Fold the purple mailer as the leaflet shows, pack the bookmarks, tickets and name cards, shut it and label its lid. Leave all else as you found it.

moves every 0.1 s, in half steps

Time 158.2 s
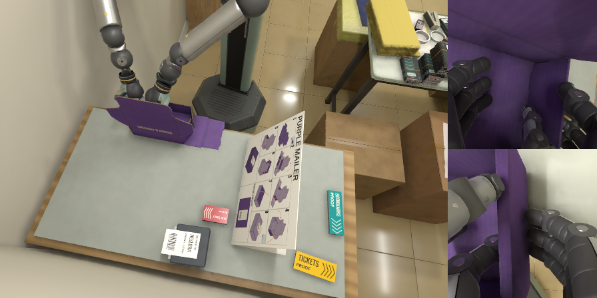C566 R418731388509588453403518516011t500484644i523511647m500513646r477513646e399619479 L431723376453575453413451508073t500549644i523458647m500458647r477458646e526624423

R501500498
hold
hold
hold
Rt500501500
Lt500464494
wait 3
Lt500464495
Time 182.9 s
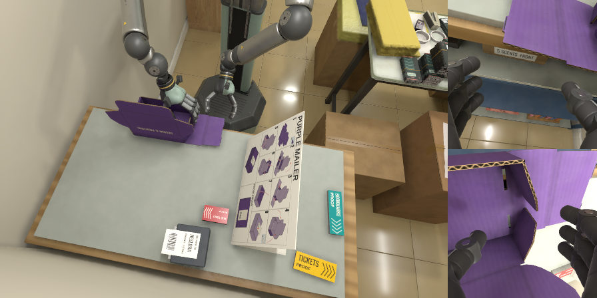C566 R468716379530592474594467492081t500450645i523549647m500549646r477549647e426636467 L503740397484554417401488512089t500554645i523447646m500448647r477447646e560637417

hold
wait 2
R499498504
R499498504
hold
hold
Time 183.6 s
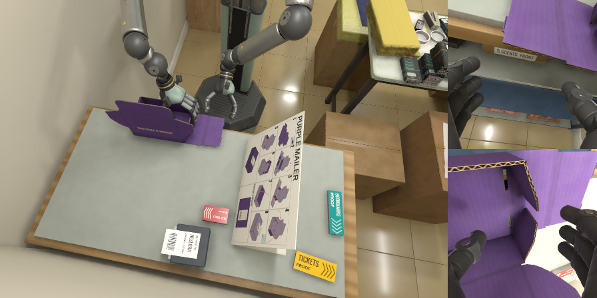C566 R468716379530592474594467492081t500450645i523549647m500549646r477549647e426636468 L503740397484554417401489512089t500554645i523447646m500448647r477447646e560637417

R502528500
R503556497
R502560500
R500548500
R500536502500502500500
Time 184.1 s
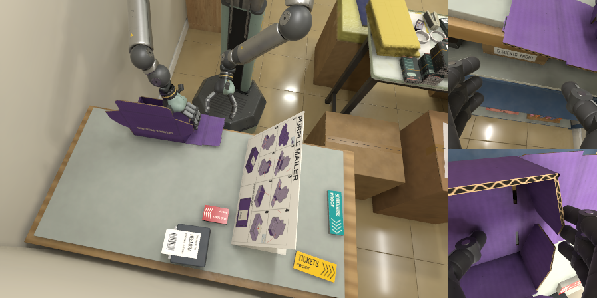C566 R468728378530592474594467492081t500450645i523549647m500549646r477549647e432638466 L503740397484554417401489512089t500554645i523447646m500448647r477447646e560637417

R499524504t500502500i500498500m500498500r500499500 L500500500i500501500
R498522507500500498500t500503500i500499500m500499500r500500499 L502508483489500499500t500503500i500498500m500497500r500498500
R495522505500498492500t500507500i500497500m500496500r500497500 L504516464479498497500
R493520506501500487500t500516499i500492500m500491500r500492500 L504518458475498498500m500498500r500498500
R496518507499500488500t500520499i500488500m500487500r500488500 L505516460477498497500t500501500
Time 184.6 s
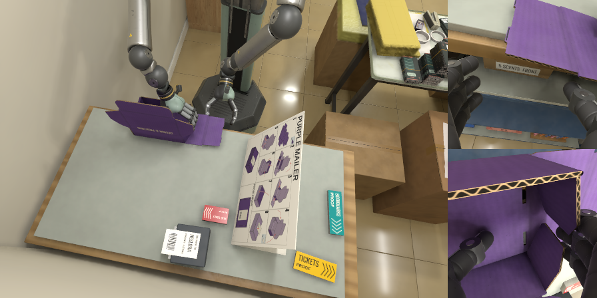C566 R466730378530592473594466491065t500461643i523544647m500543646r477545647e433638465 L504743390485541410401492513093t500556645i523446646m500445647r477446646e554640420

R499518506499498488500t500526496i500484499m500484499r500484499 L503508477485498499500e475514514
R502514508499498488500t500519497 Le486502503
R502506508499500488500t500514498i500486498m500487498r500487498
R496500507498500490500t500505500m500491499r500491499
R494498508498500490500t500498502i500496500m500496500r500496500
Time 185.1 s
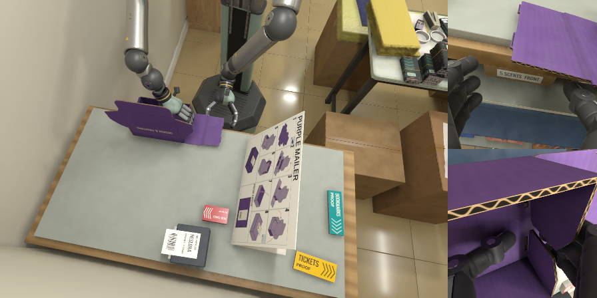C566 R465732378537589473591459492025t500484640i523527645m500526645r477528645e432640467 L504744387486537408401492512093t500556645i523445646m500445647r477446646e550642421

R491498506498500492500t500487504i500504501m500504501r500503501 L500498502
Rt500481505i500508502m500509502r500507502
Rt500480504i500507501r500506501
Rt500478504
R495506505t500477504
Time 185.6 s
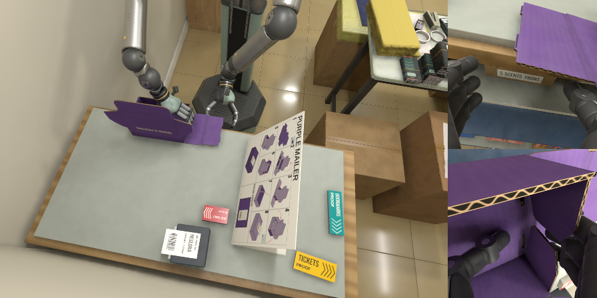C566 R465731378541587472589456493038t500477642i523533647m500533647r477533647e431640467 L504743387486537408401492512093t500556645i523445646m500445647r477446646e550642421

Rt500476504r500501500
Rt500475503
Rt500473503
Rt500472503
Rt500472503 L498500500
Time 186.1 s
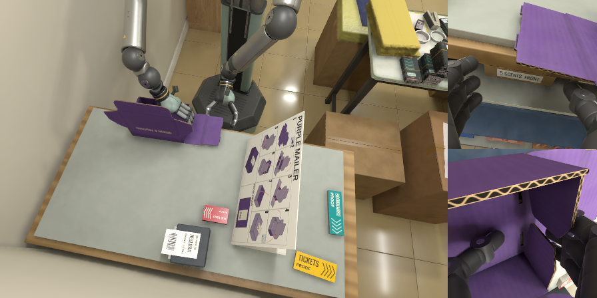C566 R465730378540587472590456493046t500470643i523534647m500534647r477534647e431639467 L504743388486537408401492512093t500556645i523445646m500445647r477446646e550642422

Rt500472502 L496500499
Rt500472501
Rt500472501
Rt500473501
Rt500474501
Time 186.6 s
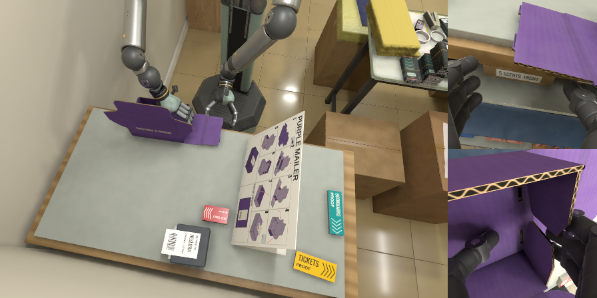C566 R465729377540587472590457493052t500464644i523534647m500534647r477534647e431639467 L504743388486537408401492512093t500556645i523445646m500445647r477446646e550642422

hold
Rt500487502m500499500r500499500
Rt500504500i500496499m500495499r500495499 L498498500
R495524512503500495500t500516497i500491498m500490498r500490498 L496496501502500500500
R497522511502500493500t500525493i500485497m500485497r500486497 L496494501
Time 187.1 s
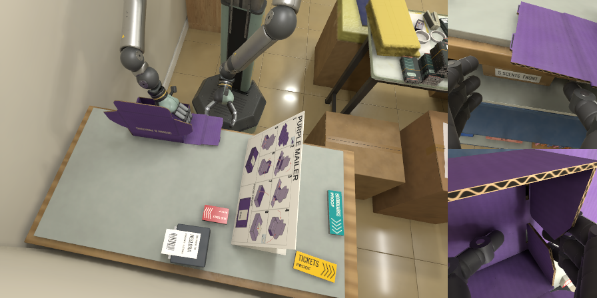C566 R463731377539588472590457492036t500474642i523529645m500528646r477529646e431639466 L503743388486538409401492512093t500556645i523445646m500445647r477446646e550642421

R503516512500500492500t500522493i500486497m500487497r500487497 L496494501502500500500
R502508510500500492500t500516496i500487498m500488498r500487498 L497492503
R498498509499500494500t500505501i500492500m500493500 L497490505502498500500
R498496507499500496500t500481507i500510503m500510503r500510503 L497492505
Ri500513504m500513503r500515504
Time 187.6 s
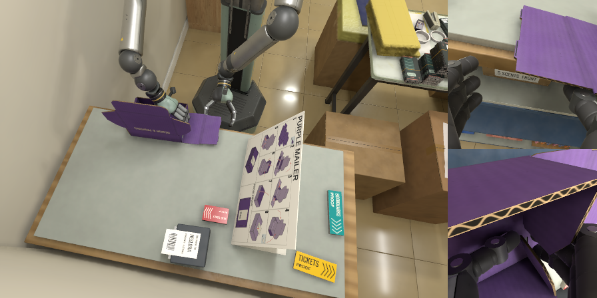C566 R463733378544586472588453492011t500488639i523518645m500517645r477518644e432640467 L502742388487539409401492511093t500556645i523445646m500445647r477446646e551641420

R501496504i500511502r500514503
R501498504500500500500t500482505r500505500
Rt500481505r500500499 L500498500
Rt500480505
Rt500478505r500499500
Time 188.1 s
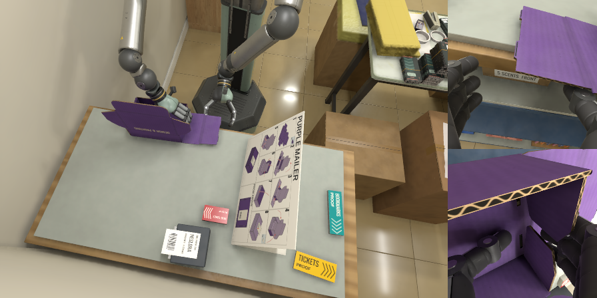C566 R464731378545585472587452493032t500478642i523529647m500528646r477529646e432639466 L502741388487539409401492511093t500556645i523445646m500445647r477446646e551641420

Rt500477504
Rt500477504
Rt500476504
Rt500476504
Rt500475503
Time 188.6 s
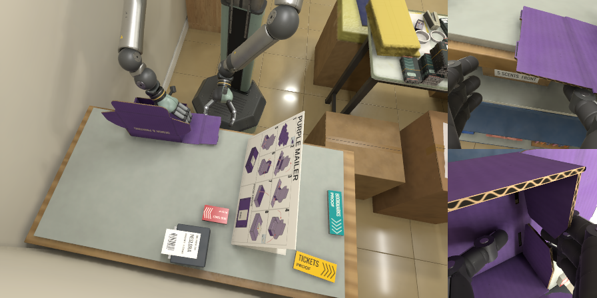C566 R463730378544585472587452493036t500474644i523529647m500528647r477529647e432639466 L502741388487539409401492511093t500556645i523445646m500445647r477446646e551641421

Rt500475503
Rt500474503
hold
Rt500475502
hold
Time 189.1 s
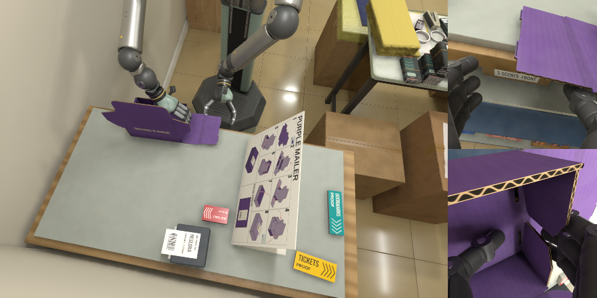C566 R463729377544585471588453493040t500470644i523529647m500528647r477529647e432638466 L502741388487539409401492511093t500556645i523445646m500445647r477446646e551641421

Rt500476502
hold
Rt500478502
R499522511t500479502 L496498501500502500500t500499500i500501500m500501500r500501500
R499524511 L488496501498508499500
R499524511t500479502 L485486499500510498500
Rt500480503 L493476498501506498500t500495500i500503500m500502500r500503500
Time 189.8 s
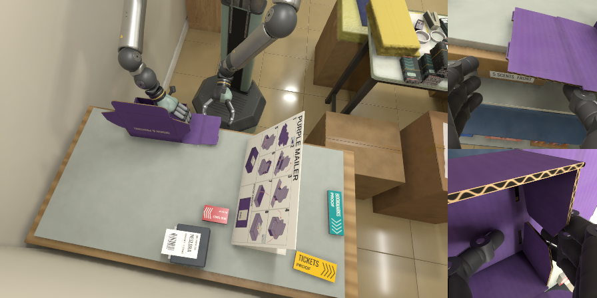C566 R463729377543585471588453493040t500470644i523529647m500528647r477529647e432638466 L500740388483539409402493516092t500556645i523446646m500446647r477446646e549639420

L499470494503504495500t500499500i500502500r500502500
L496470493503504495500t500499500
Rt500480503 L492468492503504495500t500492500i500505500m500505500r500505500
L490470492503504495500t500484500i500509501m500508501r500508501
L492476494503502497500t500483500i500509501m500509501r500509501
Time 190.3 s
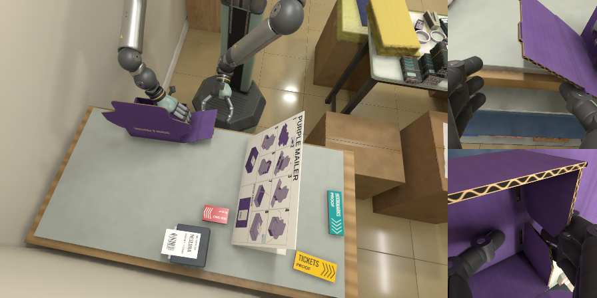C566 R463730377543585471588453493039t500471644i523529647m500528647r477529647e432638466 L499733387481542411402497520085t500551645i523450646m500449647r477450646e552632415

Lt500504500i500498500m500498500r500498500
Rt500480503 Lt500512500
L500500498t500516499
Rt500481503 Lt500513499
Lt500511498m500499500
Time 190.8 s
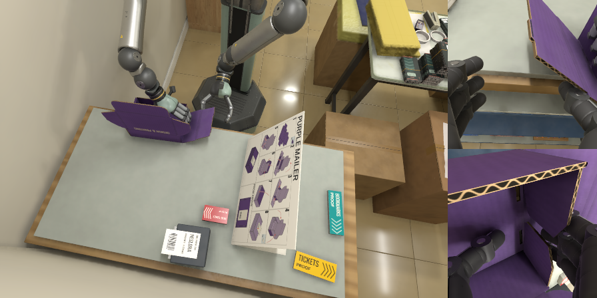C566 R463730377543586471588453493039t500471644i523529647m500528647r477529647e432638466 L499731387481543412402498520084t500551645i523450647m500449647r477450647e553630415

Li500499500
hold
Lt500503499
Lt500501500
Rt500481504
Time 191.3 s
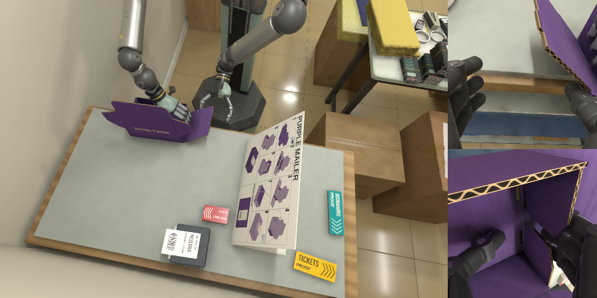C566 R463730377543586471588453493039t500472644i523529647m500528647r477529647e432638466 L498731387481543412402498520091t500557644i523449647m500449647r477450647e553631415

R501522512501500494500t500478503i500502500m500503500r500503500 Lt500499500
R501520512500500484500
R501520512500500475500t500477503i500502500r500502500e546486476 Lt500498500
R503516512497500472500t500472502i500505500m500505500r500505500e544488479 Lt500498500
R505510511497500472500t500474502i500502500m500502500r500501500e523504494
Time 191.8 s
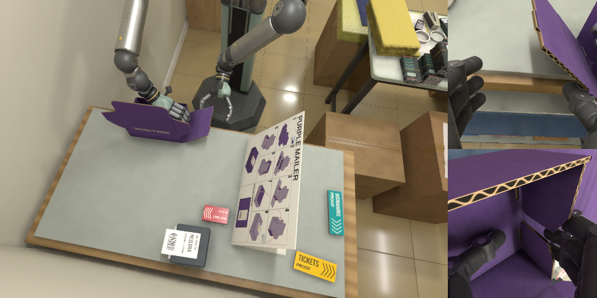C566 R461729377554578470581441493042t500472644i523532647m500532647r477532647e437635462 L498731387481543412402498520088t500555644i523449647m500449647r477450647e553631415

R507508513497500472500t500469501i500504500m500504500r500505500 Lt500498501
R503508514497498472500t500473502i500501500m500501500r500501500
R493506514498498474500t500470501i500503500m500504500r500504500
R485506516498500476500t500472501m500502500r500502500 Lt500499500
R476506518498500482500t500469499i500505500m500505500r500505500
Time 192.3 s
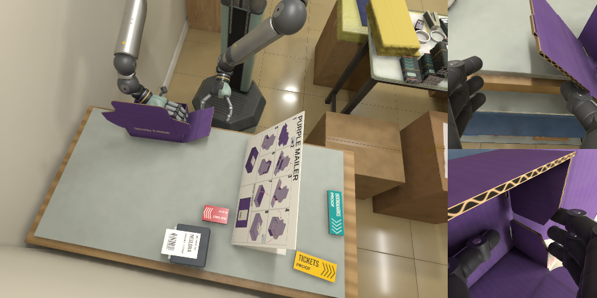C566 R460727377572562468564423496053t500465645i523536647m500536646r477537647e437638463 L499731387481543412402498520086t500552645i523449647m500449647r477450647e553631415

R473506517500500490500t500465497i500507500m500507500r500507500e483516516 L496494499502500501500t500497500i500503500m500502500r500503500
R479508515t500460495i500510500m500510500r500509500 L485482498507506502500t500499500i500501500m500501500r500501500
Rt500456493i500511500m500512500r500510500 L476472496510510506500t500491500i500505500m500505500r500505500
Rt500455492 L471472493512512507500t500481499i500510500m500510500r500510500
Rt500455491m500505500 L469478491516512506500t500471496i500516500m500516500r500516500
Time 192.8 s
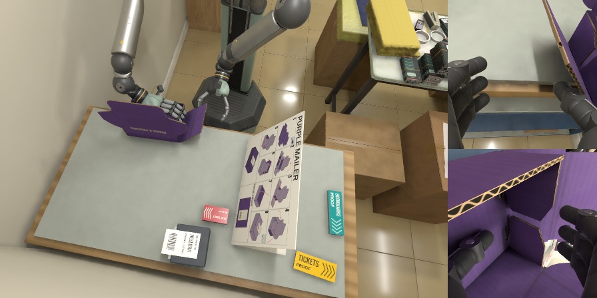C566 R458725378574559468561421498072t500458644i523548647m500548647r477548647e434638465 L494726386474548416404493526073t500544645i523454647m500453647r477454647e553623412

Rt500455490 L467482490516512508500t500477496i500514499m500513499r500513499
L471486491515510509500t500513500i500495500m500496500r500495500
Rt500456490 L482492494t500525502r500490500
L498500499500500500500t500529501
L516512504492492494500t500522499
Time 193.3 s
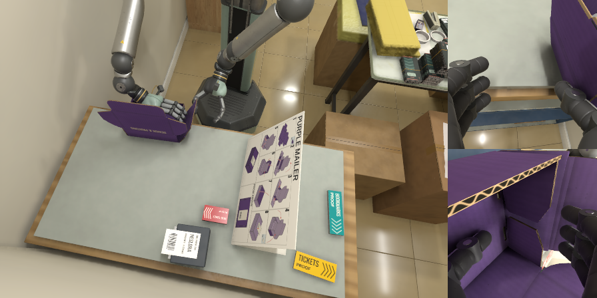C566 R458725378574559468561421497076t500456644i523550647m500550647r477550647e434638465 L490724384467553422406487531076t500549645i523455647m500455647r477455647e553616410

L525518508485488491500t500515498
L527522510485486491500t500509499
L523524509486488493500t500504500
L518528508486488495500t500499500
L512524507491490496500t500496500
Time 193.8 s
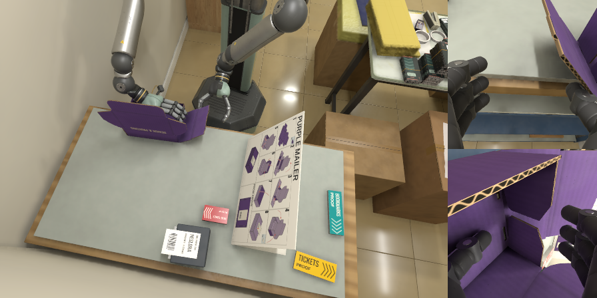C566 R458725378574559468561421497076t500456644i523550647m500550647r477550647e434638465 L497730387479544413402496521086t500558644i523454647m500455647r477454646e553628414

L507514504495494497500t500494501
Lt500493501
Lt500493501
Lt500494500
hold
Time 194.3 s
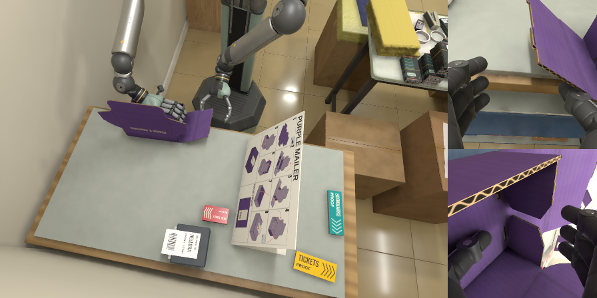C566 R458725378574559468561421497076t500456644i523550647m500550647r477550647e434638465 L498731387481543412402497520078t500550645i523454647m500455647r477454646e552631415

Lt500497500
L496500499
hold
L498500499
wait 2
R487504514t500466495i500499500m500499500e466496511
R481482515502500501500t500487501i500496500m500496500r500496500e436480516
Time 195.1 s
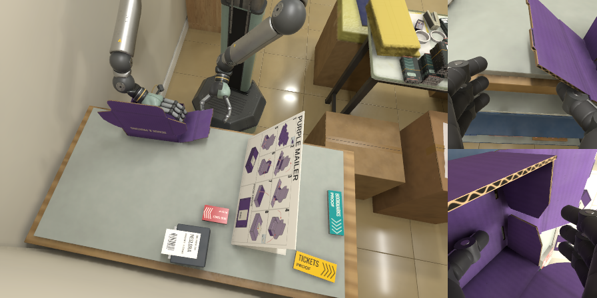C566 R458724378574559468562421497082t500450644i523549647m500549647r477549647e431637466 L498731386481543412402497520076t500548645i523454647m500455647r477454646e552631415

R461462518494488510500t500499501i500493500m500492500r500493500e431464513
R450448523486474520500t500509501i500490500m500489500r500490500
R450448523480460528500t500515500i500489500m500488500r500489500
R455468526478452534500t500512500i500488500m500488500r500488500
R462482520474448537500t500508500i500488500m500488500r500488500
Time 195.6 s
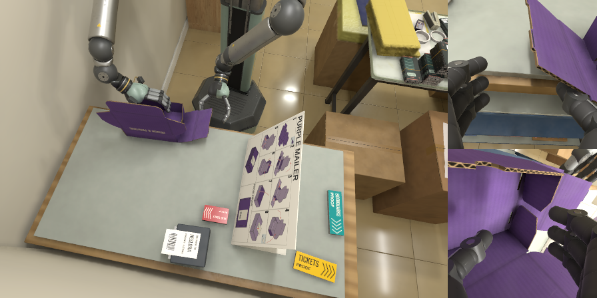C566 R444715383567572480574440530059t500458645i523535647m500534647r477535647e416624467 L497731387481543412402497520076t500548645i523454647m500455647r477454646e552631415

R465490515473444540500t500507500i500488500m500488500r500488500
R467494510473444542500t500508500i500488500m500488500r500488500
R469494508471444542500t500510500i500488500m500488500r500488500
R475496506471444542500t500512500i500488500m500489500r500488500
R476498502471442542500t500512500i500494500m500495500r500494500e515470484
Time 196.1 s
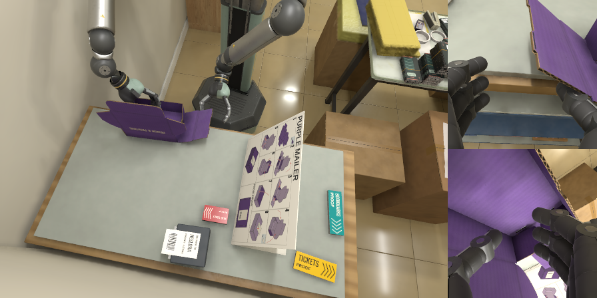C566 R434714385542590489559482579030t500470645i523518647m500518647r477518647e416610463 L497731386481543412402497520076t500548645i523454647m500455647r477454646e553631415

R478500495471442542500t500513500i500495500m500496500r500495500e518484487
R482504492471444542500t500512500e509492494
R484508492469442543500t500507497i500494498m500494498r500494498e499496496
R485514491471444542500t500501500i500499500m500499500r500499500e499502502
R490524492476454535500t500502500e504510499
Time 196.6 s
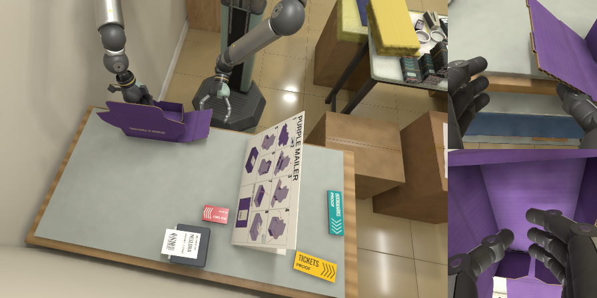C566 R428717382513597479509520598015t500481644i523513646m500513646r477513646e415606463 L497731386481543412402497520076t500548645i523454647m500455647r477454646e553631415

R497538495481464525500t500505499i500498500m500498500r500498500e510526498
R499554496489480515500t500514495i500493498m500493498r500493498e521552495
R501568498t500501500i500501500m500501500r500501500
R500564498t500498501
R500548498t500495503
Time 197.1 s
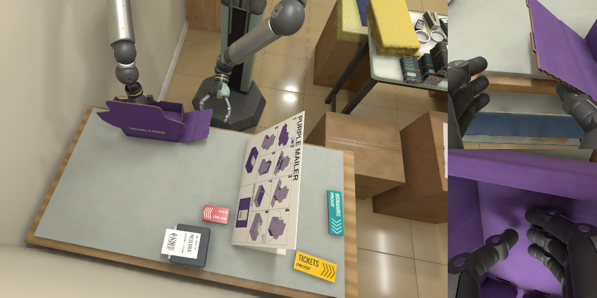C566 R427732380508596475494526596010t500485644i523511645m500513646r477513646e421618462 L497731386481543412402497520076t500548645i523454647m500455647r477454646e553631415

R500530500
R501528504t500499501
R501528504i500506503m500504502
Ri500509504m500506503r500504502
Ri500511505m500507504
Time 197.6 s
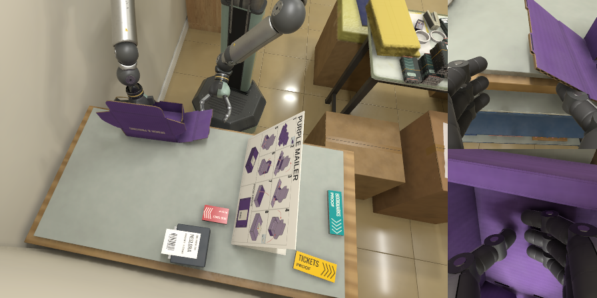C566 R427733380507596474494526596009t500484645i523508643m500510644r477511645e424621461 L497731387481543412402497520076t500548645i523454647m500455647r477454646e552631415

Ri500512506m500508505r500506503
Ri500513506m500509505
Ri500514507m500510506r500507504 L495496497
Ri500515507 L491494496
Ri500516507m500511505r500507503 L491492496
Ri500516506 L491492496
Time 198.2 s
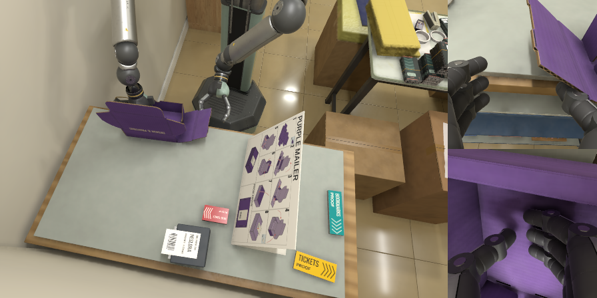C566 R427732379507596474494527596011t500484645i523510645m500512646r477513646e424620461 L496730387481543412402497520075t500547645i523454647m500455647r477454646e552631415

Ri500517506m500511505 L489492497
Ri500518506r500506503 L489492497502500500500
Ri500518506m500511505r500506503 L489494497502502500500
Ri500519506 L489494497502502500500t500501500
Ri500519506m500511504r500506502 L489494497504502501500
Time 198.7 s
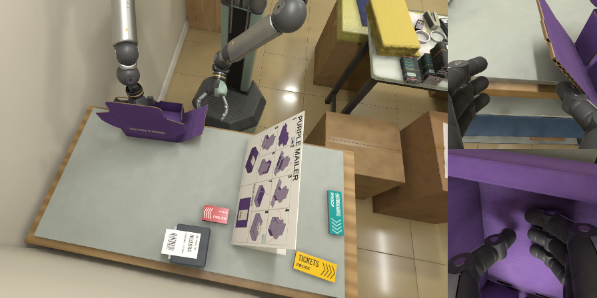C566 R427732379506596474494527596012t500484645i523512646m500513646r477515647e424620461 L494728386480544412402497521075t500547645i523454647m500455647r477454646e553630414

Ri500520506m500511504 L489496497504502501500
L489496497502502501500
Ri500520506m500511504 L491496498502502500500
Ri500521506m500511504
hold
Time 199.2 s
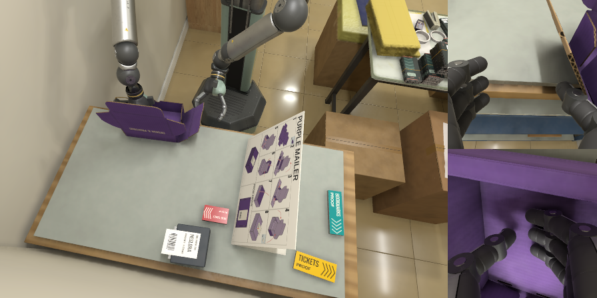C566 R427732379506596474494527596013t500484645i523513646m500514647r477516647e424620461 L492727386478546414403496523075t500547645i523454647m500455647r477454646e553628414

Ri500521506m500511504r500504501 L498500499
Ri500522506 Li500501500r500501500
R500530510m500511504 L486496495505504505500t500497500i500504500m500504500r500504500
R500528510i500523506 L471490493513510509500t500496500i500502500m500502500r500502500
R500526510r500503501 L461486491517514510500t500487499i500506500m500507500r500507500e502458485
R500526510 L459482492519514510500t500477497i500512499m500512499r500512499
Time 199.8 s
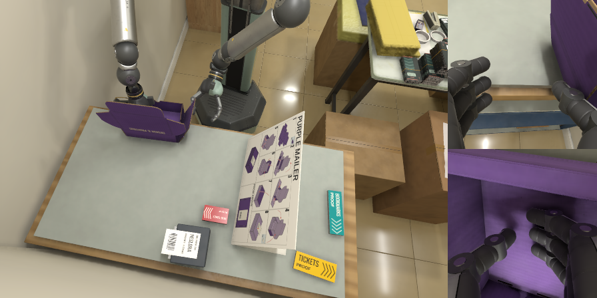C566 R427732379506596474494527596014t500484645i523514646m500515647r477517647e424620461 L486725385469552421405488530064t500540645i523458647m500459647r477459646e552622412

Ri500523506 L459484492518514508500t500476496i500514499m500514499r500514499
Rr500501501 L455486493518512508500t500507501i500498500m500498500r500498500e515482492
Rr500501500 L464480495518504508500t500517502e537498493
Rr500500499 L476466496521494509500t500523503
Ri500523505m500509503 L481456498522488507500t500517500
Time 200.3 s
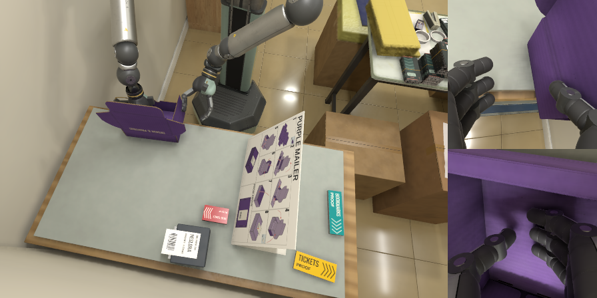C566 R427732379506596474494527596014t500484645i523514647m500516647r477517647e424620461 L477718384462563432407476529062t500540645i523460646m500460647r477460646e559618409

Rr500498499 L479456499522488505500t500513499i500499500
Rr500498500 L467460502520490505500
Ri500523505m500508503 L460466504516490504500t500511499
L466480504511494501500t500509500
Rm500507503 L483494504
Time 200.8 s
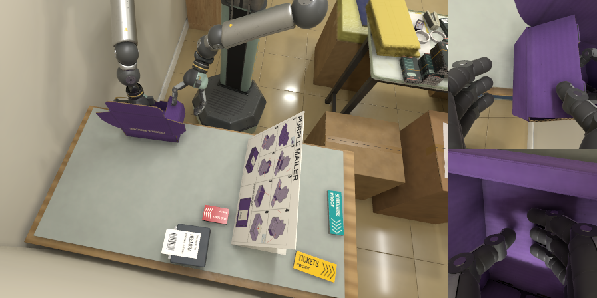C566 R427732378506596473493527596015t500484645i523514646m500516647r477515647e424620461 L471710385465571439407469517071t500548645i523459646m500459647r477460646e564620409

Lt500504500
Lt500502500
Rm500507503 Lt500505500r500501500
L484512502501498494500t500497500i500501500m500501500
Rm500506503 L464526503501494487500t500494500i500502500
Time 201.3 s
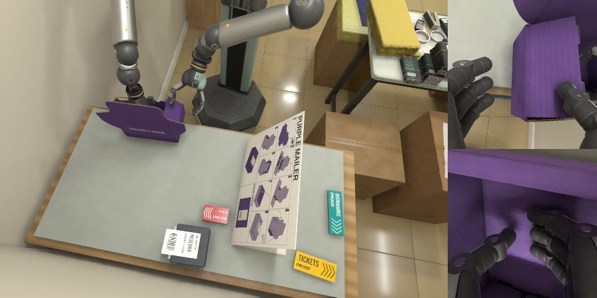C566 R427732378506596474493527596015t500484645i523514646m500516647r477515647e424620461 L470711385466571439406470517073t500550645i523459646m500459647r477460646e561622410

L458540504504488484500t500490500i500504500m500504500r500504500
Ri500524505 L466552504506484484500t500498500i500501500m500501500r500501500
Rm500506503 L480552503506486484500t500494500i500504500m500504500r500504500
L492542500505494486500t500489499i500507499m500507499r500507499
Rm500505503 L499528496501500487500t500488499i500508499m500508499r500508499
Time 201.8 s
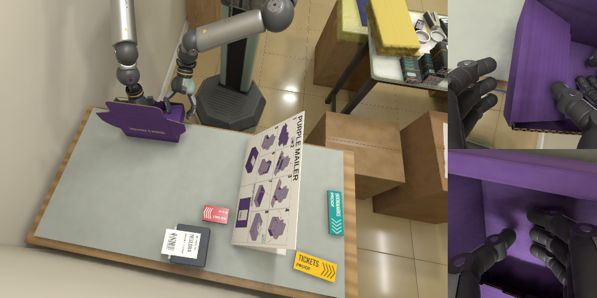C566 R427732379506596473493527596014t500484645i523514646m500516647r477515647e424620461 L463723386483578439402483506057t500540644i523466646m500465646r477466646e545632417

L501518496501502489500t500485498i500509499m500509499r500510499
L501512496501502489500t500494500i500503500m500504500r500504500
L503508495501504489500i500503500m500503500r500503500
Ri500525506 L503506497500504490500t500496500i500503500m500503500r500502500
Rm500505502 L503506497500504490500
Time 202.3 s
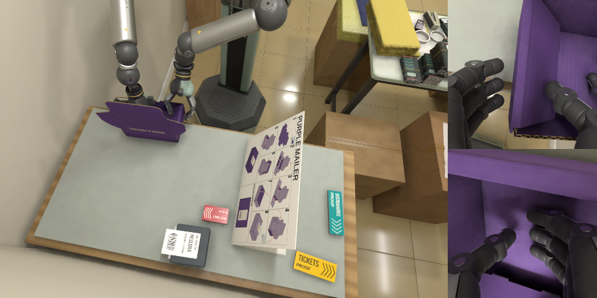C566 R427732379506596473493527596014t500484645i523514646m500515647r477515647e424620461 L463725386488579440401493509045t500534644i523472646m500472646r477472645e540632419

L501506496500504492500r500502501
L501506496501502494500t500496500i500502501m500502501r500502501
Ri500526506m500504502 L501504498501502494500m500502500r500503500
L500504498501502494500t500496500i500502500m500502500r500503500
L499504496499502494500t500496500i500503500m500503500r500503500
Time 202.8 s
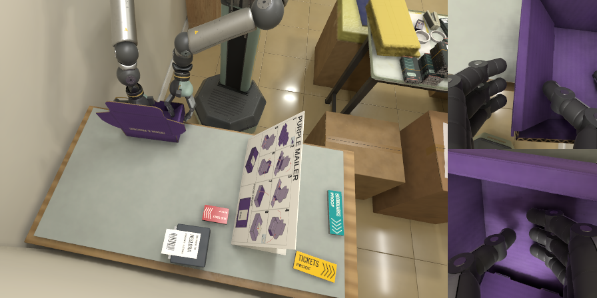C566 R427732379506596473493527596014t500484645i523514646m500515647r477515647e424620461 L463726385491580441401498512040t500532644i523474646m500475646r477475646e537632420

L501506498499502496500t500496500
L501506498500502498500t500496500i500503500m500503500r500502500
Ri500527506 L503506497500502500500t500496500r500502500
L506506499500502502500t500496500i500502500m500502500r500503500
Rm500503502 L508506498t500496500i500502500m500502500
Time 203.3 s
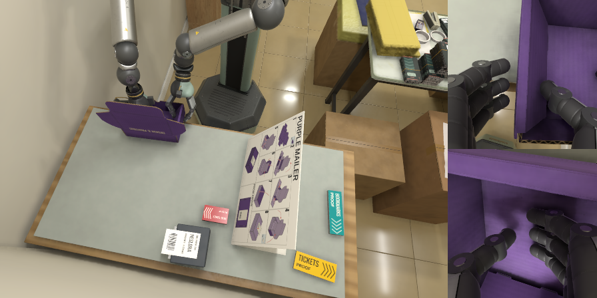C566 R427732379506596473493527596014t500484645i523514646m500515647r477515647e424620461 L464727385490580440401498514033t500529644i523478646m500478646r477479646e538632420

L506504499501500504500i500502500m500502500r500502500
L504500499502500508500t500494499i500503500m500503500r500502500
Ri500528506 L502498500502500510500t500493498i500503499m500503499r500503499
L503498497500500510500t500492498i500503499m500503499r500503499
L501498498500500508500t500491498i500503499m500503499r500504499
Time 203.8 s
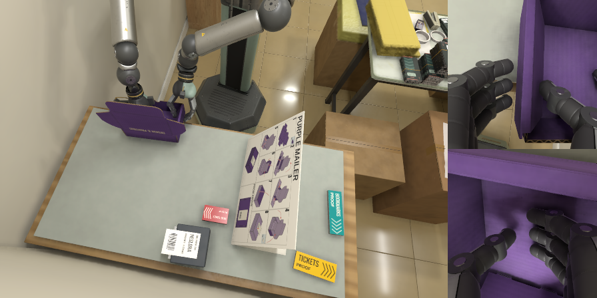C566 R427732379506596474493527596014t500484645i523514646m500515647r477515647e424619461 L465727385485579441401491514027t500527644i523482645m500482645r477482645e543631418

L502496500500500508500t500491498i500503500m500503500
Rm500502502 L504496499502500508500t500490498i500503500m500503500r500503500
L503498497501500504500t500490497i500504500m500503500r500503500
Ri500529506 Lt500489496i500504499m500504499r500504499
Rm500502501 Lt500488496i500504499m500504499r500504499
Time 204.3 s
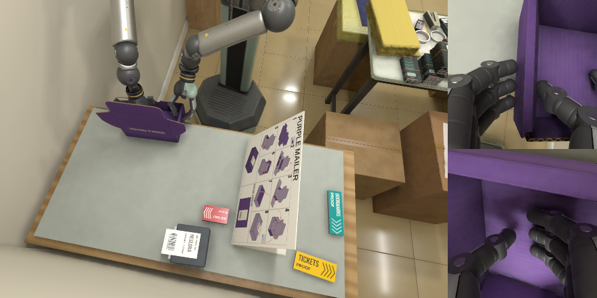C566 R427732379506596474493527596013t500484645i523514646m500515647r477515647e424619461 L465727385482579442402487514018t500522644i523487645m500486645r477487645e545631417

Lt500488496i500504499m500504499r500504499
Lt500488496m500503499r500504499
Lt500488496m500503499r500505499
L501496498499500506500t500486495i500503499m500504499r500506498
Ri500530506 L501494498502500516500t500485495
